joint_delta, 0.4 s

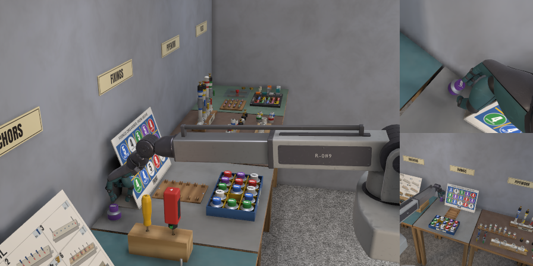R joints -1 85 280 2 -48 -3, 916 43 888, 0 0 -100, 100 7 0, 36, tips 15 22 122, 24 73 123, 6 73 123, -9 31 79, -18 32 71. Torso joints 657. Base. Camera 260 1201 1639, 28 -89 -36, -96 -29 -1

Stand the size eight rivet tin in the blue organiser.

R498489530500514501499t500500500i500501499m500500500r500500499l500500500 B500500500
